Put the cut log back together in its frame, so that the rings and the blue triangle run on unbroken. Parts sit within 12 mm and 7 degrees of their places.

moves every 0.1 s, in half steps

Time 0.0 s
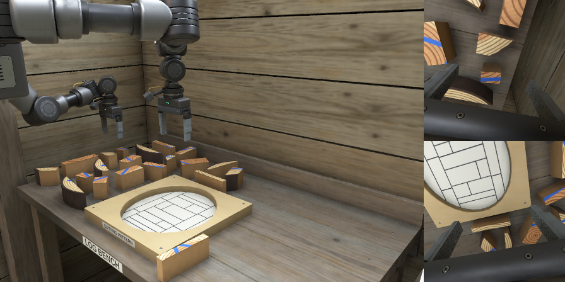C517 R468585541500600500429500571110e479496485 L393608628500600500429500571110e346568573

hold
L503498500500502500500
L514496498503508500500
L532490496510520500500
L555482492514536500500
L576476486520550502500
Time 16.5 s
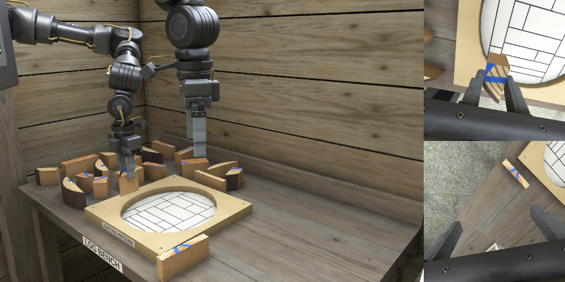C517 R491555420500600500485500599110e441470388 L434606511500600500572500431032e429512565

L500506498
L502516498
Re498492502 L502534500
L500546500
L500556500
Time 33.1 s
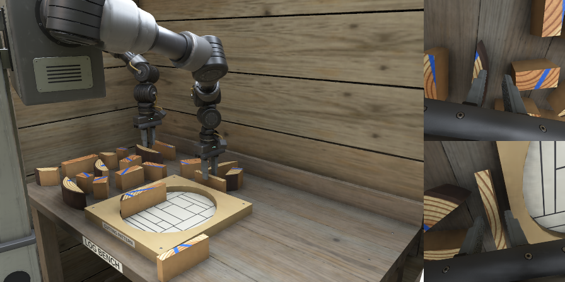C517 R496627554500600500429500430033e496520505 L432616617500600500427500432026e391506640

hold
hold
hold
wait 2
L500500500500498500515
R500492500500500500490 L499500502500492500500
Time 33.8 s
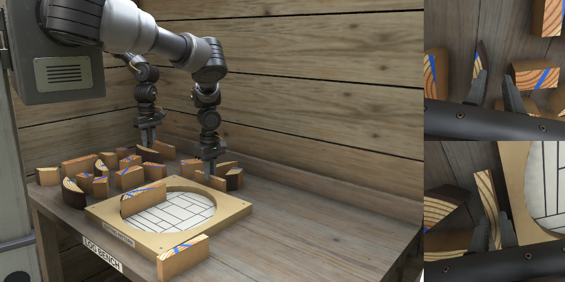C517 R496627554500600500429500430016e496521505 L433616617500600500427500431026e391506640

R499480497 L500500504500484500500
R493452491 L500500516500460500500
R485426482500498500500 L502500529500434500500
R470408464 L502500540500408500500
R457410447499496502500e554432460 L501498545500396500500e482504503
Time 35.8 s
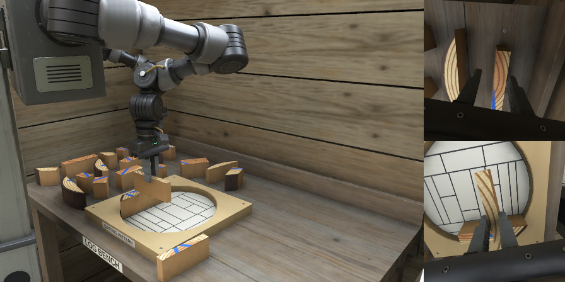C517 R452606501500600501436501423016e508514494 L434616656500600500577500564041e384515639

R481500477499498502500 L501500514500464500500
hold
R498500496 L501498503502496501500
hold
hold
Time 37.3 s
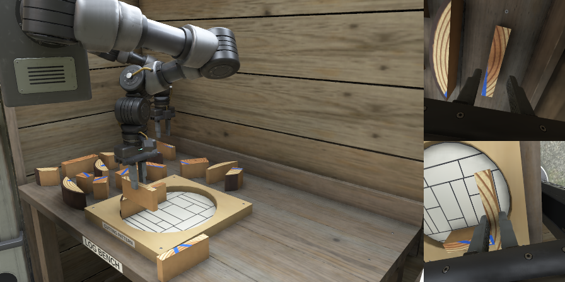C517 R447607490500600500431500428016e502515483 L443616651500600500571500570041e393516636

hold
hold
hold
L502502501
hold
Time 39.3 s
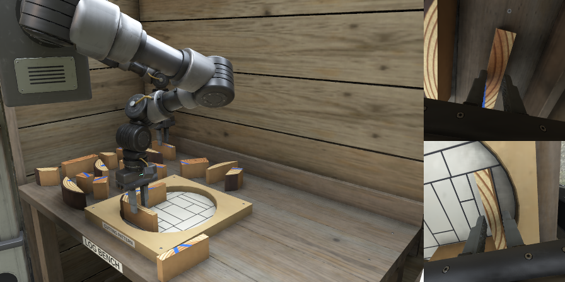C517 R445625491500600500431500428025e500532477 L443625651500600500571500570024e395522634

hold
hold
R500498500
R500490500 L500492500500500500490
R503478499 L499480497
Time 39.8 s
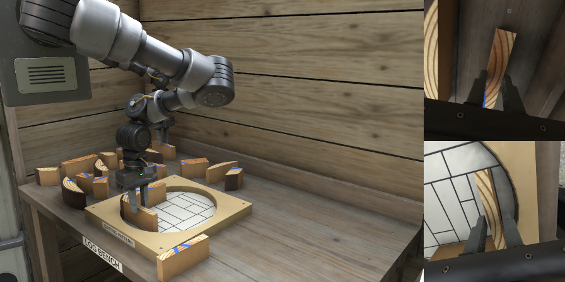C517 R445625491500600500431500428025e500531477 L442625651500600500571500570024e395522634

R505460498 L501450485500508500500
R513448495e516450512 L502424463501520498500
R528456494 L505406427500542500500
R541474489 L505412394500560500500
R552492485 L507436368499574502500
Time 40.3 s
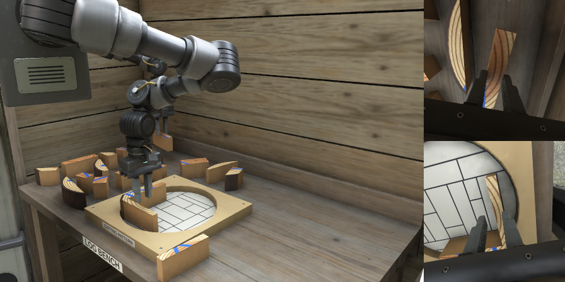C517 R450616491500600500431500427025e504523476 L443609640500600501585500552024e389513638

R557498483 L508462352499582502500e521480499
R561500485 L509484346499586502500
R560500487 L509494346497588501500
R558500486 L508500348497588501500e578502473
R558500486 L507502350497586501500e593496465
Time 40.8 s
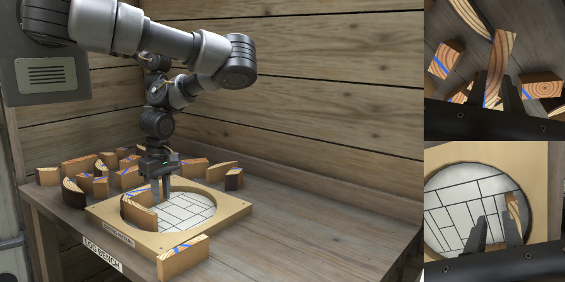C517 R462616487500600500431500427025e512518462 L445604608500600500600500493024e399511635

R558500486 L508500348500586500500e610490453
R559500484 L508500348500584500500e617496439
R559500484 L508498348500586500500e624494425
R558500486 L509498351500584500500e627492409
R557500488 L506498351499586502500e623498393
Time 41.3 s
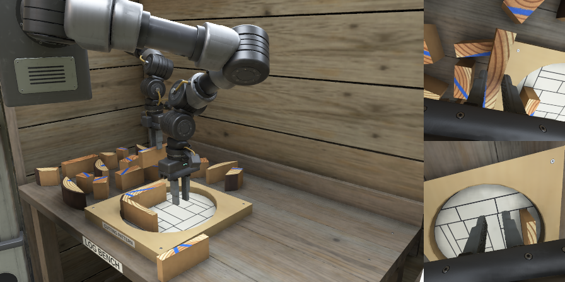C517 R478616484500600500431500428025e517514450 L447604569500600501566500425024e427510620

R558500486 L506498351499586502500e614508382
R558500486 L507498350499586502500e607504368
R558500486 L508500348498584499500e602490352
R558498486 L507498350498584499500e588486343
R559498484 L507498350498584499500e569494345
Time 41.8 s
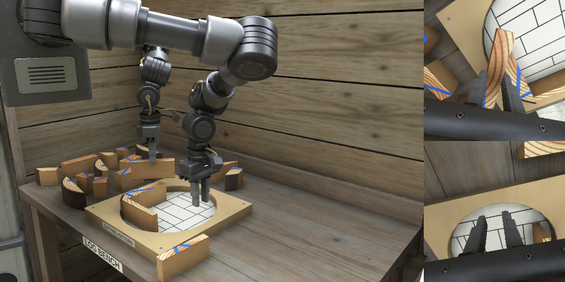C517 R490616481500600500431500427025e519510440 L449604538500600500509500400024e453509588

R557500483 L506498351500586500500e553502346
R555500487 L507498354500584500500e539502348
R552500490 L504498364500578500500e526502361
R545498491 L504498382498566499500e512508385
R531500491 L502500419498546499500e504510428
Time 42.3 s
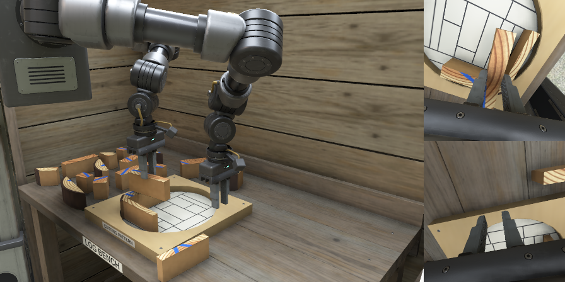C517 R503616478500600500431500427025e520508433 L451604504500600501444501417024e462510554

R517500497 L502498454498526499500
R506500501 L501500485
hold
L499500502500500500500
hold
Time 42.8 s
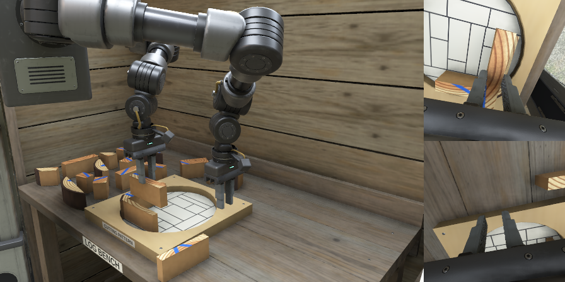C517 R506616478500600500431500428025e520507432 L452604495500600500432500427024e462510549

hold
L500506500
L500514500
L500530500
L498542499500502500500
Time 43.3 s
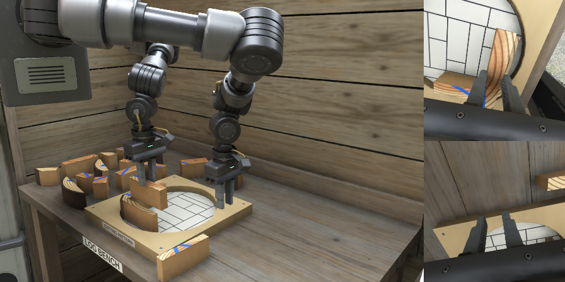C517 R506616477500600500431500428025e520507432 L452607495500600500431500427024e462512549

L496554498
L494558499e485556504
L491554500e480564508
L486544502e482556509
L488530501
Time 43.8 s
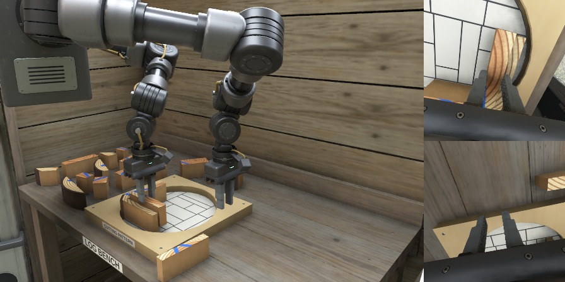C517 R506616477500600500431500428025e520507432 L450620495500600500431500428024e458525549

L493518501500500500510
L498508499500500500505
hold
hold
R500500500500500500521 L499498502
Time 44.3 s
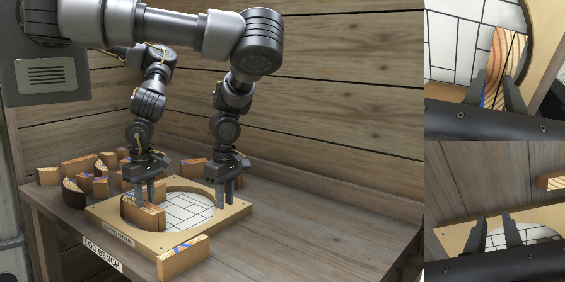C517 R506616477500600500431500428025e520507432 L449622495500600500431500428029e457527549

L499488502
R499500502 L501478507
R497500505 L508468524
R494500513500502500500 L518466549
R486498533500504500500 L534478586
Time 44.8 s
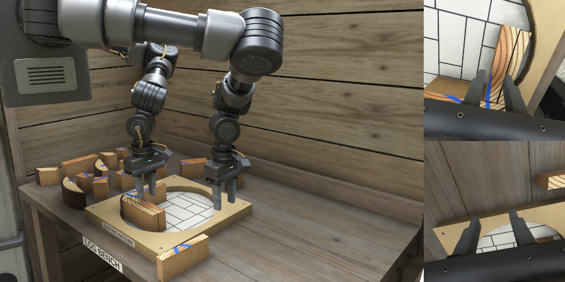C517 R506616478500600500431500428046e520507433 L450618497500600500431500428029e459523554

R477498556500506500500 L546490616
R469500576500506500500 L551498636
R463500589500508500500e487510590 L553500646
R461500592500508500500 L553500646
R460498590500508500500 L554500644
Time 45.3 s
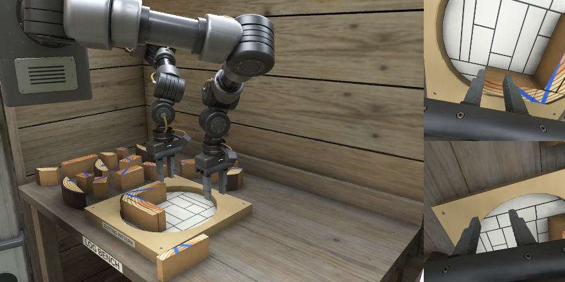C517 R499616495500600500427500432046e518510449 L462616530500600500431500428029e454516581

R461500588500508500500 L555500643
R461500588500508500500 L556500641
R462500591500510500500 L557500644
R462498591500510500500e462504591 L555500643
R462498591500510500500e458506586 L554498644e470474552
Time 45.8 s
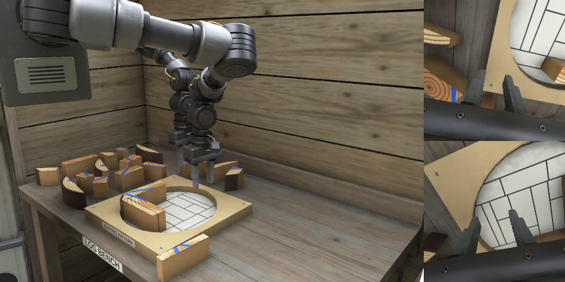C517 R490616516500600500422500437046e511513469 L475616563500600500431500428029e444510602

R462500591500508500500e454506584 L553498642
R460500590500508500500 L555498643
R462500586500508500500 L553500637
R465498581501508498500 L550500629
R470500570501506498500 L542500610
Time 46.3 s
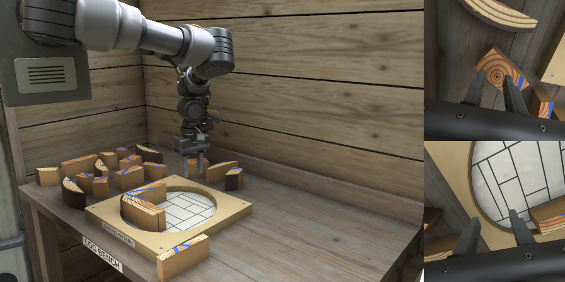C517 R482616535500600499418499442046e499515488 L486616594500600500431500428029e440507608

R481500548501504498500 L529498577
R489500526 L517498542
L508500515
L504500502
R501500498
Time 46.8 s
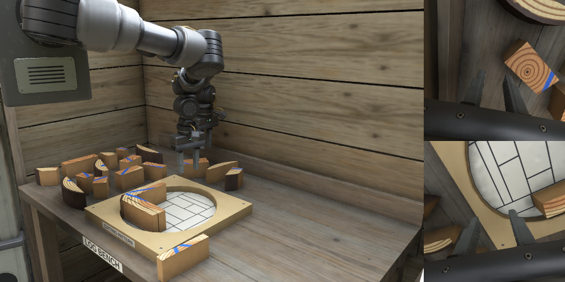C517 R478616544500600500417500444046e494516494 L491616608500600500431500428029e441509606

hold
hold
B500500504
B501500514
B502500530
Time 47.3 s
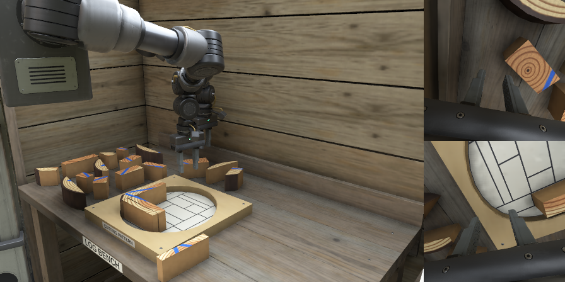C517 R477616545500600500418500443046e494516495 L490616609500600500432500427029e440509607

R496500503 L496500503 B504500545
B505500558
R496500507 L494500506 B505500568
L497500505500498500500 B505500574
L497498500 B506500576
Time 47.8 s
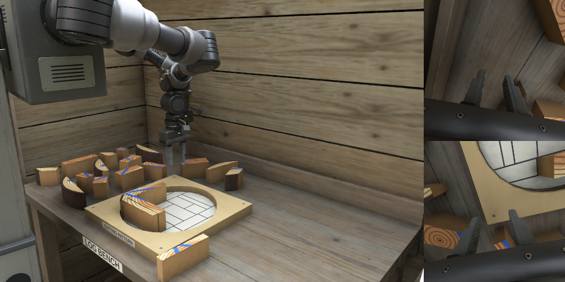C517 R464616565500600500431500427046e490516520 L462616630500600500449500414029e414509618

B506500574
B505500569
B505500560
B504500548
L503500497 B503500534
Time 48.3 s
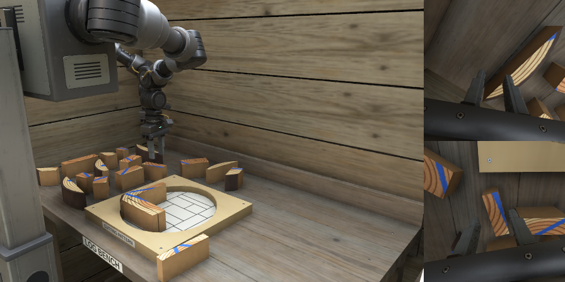C517 R444616583501600500450500414046e480516545 L428616646500600500470500404029e384509623

B502500518
R504498495 L505498496
L508498497500502500500
hold
R500500500
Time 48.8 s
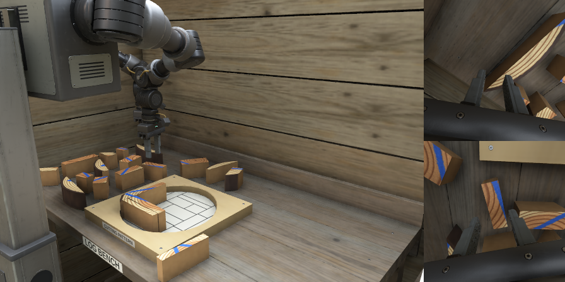C517 R442616585500600500453500412046e479516548 L424616647500600500473500404029e380509623

L496500501
hold
hold
hold
hold
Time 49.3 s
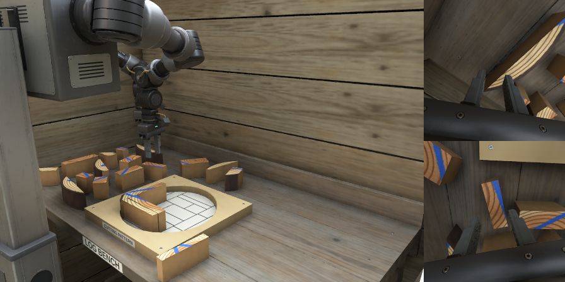C517 R442616585501600500453500412046e479516548 L423616648500600500473500404029e380509623

R502502496
R503508493
R501522492
R501534494
R502540496
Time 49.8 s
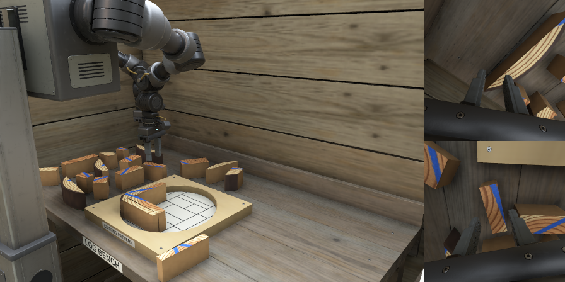C517 R442619584500600500453500412046e479518547 L424616648500600500473500404029e380509623

R502538499
R500528500
R500518500500500500478
R500508500
hold
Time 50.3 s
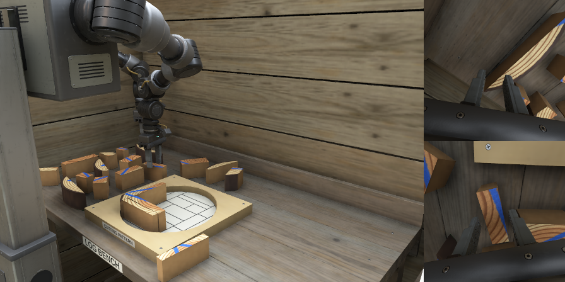C517 R442625584500600500452500412045e477523547 L424616648500600500473500404029e380509623

hold
hold
hold
R500498500 L500500500500500500520
R500492500 L500500500500494500500
R502478499500500500490 L500500500500484500500
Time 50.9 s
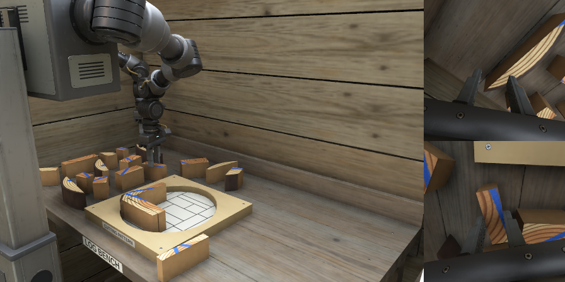C517 R442625584500600500453500412029e477523547 L424616648500600500474500404042e380509623

R508452497500502500500 L500500500500462500500
R520426493500504500500 L500498503500440500500
R542410487500508500500 L498498504500418500500
R564412479498512501500e579436480 L499498506500404500500
R580434474498514501500e582444473 L500500503500398500500
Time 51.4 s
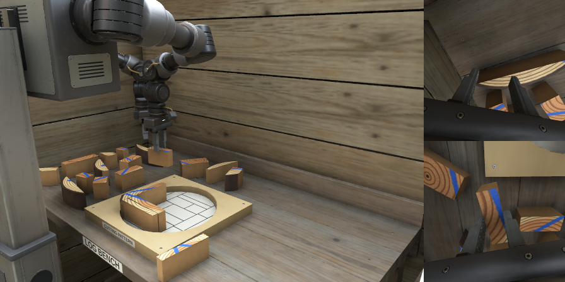C517 R451607581500600500447500415029e489512545 L423616649500600500532500405049e378512623

R586462472498514501500 L501500504500396500500
R586486472500516500500 L500502503500396500500
R586496472500516500500 L499500506500396500500
R585500470500516500500 L500500503500396500500
R586500472500516500500 L501498504500396500500
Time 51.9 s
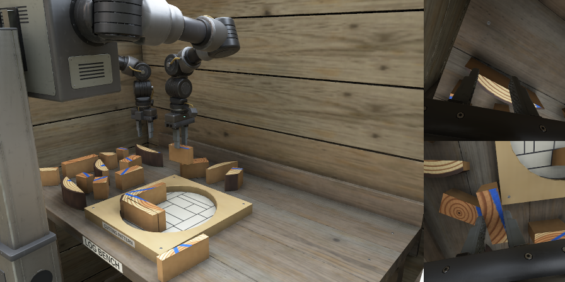C517 R471604575500600500437500422029e506507536 L423616650500600500593500462049e377518622

R586498472500516500500 L500500503500398500500
R586500472500516500500 L499500506500398500500
R588500471499516498500e549490452 L498500504500396500500
R586500472499516498500e545490453 L501500504500396500500
R586498472500516500500e545486450 L501500504500396500500
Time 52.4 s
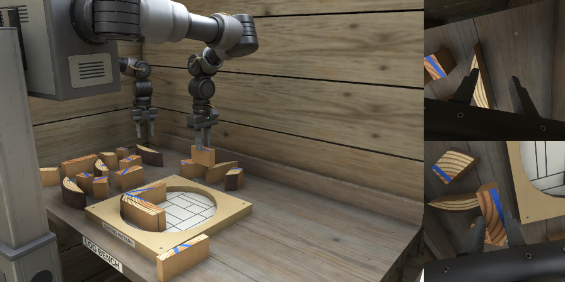C517 R492604568500600500427500431029e519506524 L423616651500600500590500544049e376522621

R586500472500516500500 L500500503500396500500
R588498471500516500500 L499498506500396500500
R584498473500514500500 L499500506500398500500
R578498475500514500500 L499500506500406500500
R566500479500512500500 L500500503500420500500
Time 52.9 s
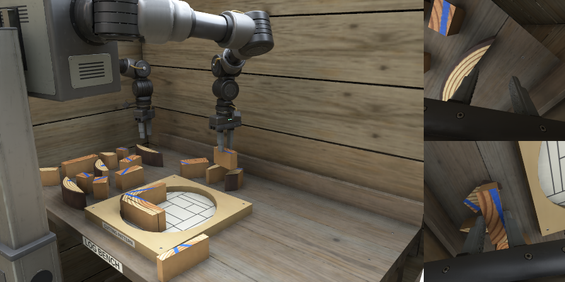C517 R512604562500600500419500441029e528504513 L423616652500600500529500596049e377525620

R548500485 L498500501500444500500
R526498491500504497500 L498500501500468500500
R509498496 L498500501500486500500
R502498499500502500500
hold
